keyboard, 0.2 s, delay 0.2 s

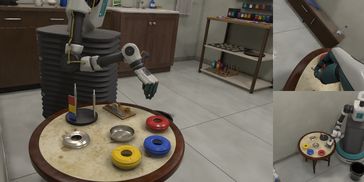R 86 438 1008, 2 100 -1, 80 -2 -60, 0, tips 13 41 124, 17 52 124, 7 45 63, -10 43 56, -22 42 51. Base. Camera 1030, 2 38 93, 100 -6 0

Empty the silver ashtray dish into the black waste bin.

B 0 0 6.5
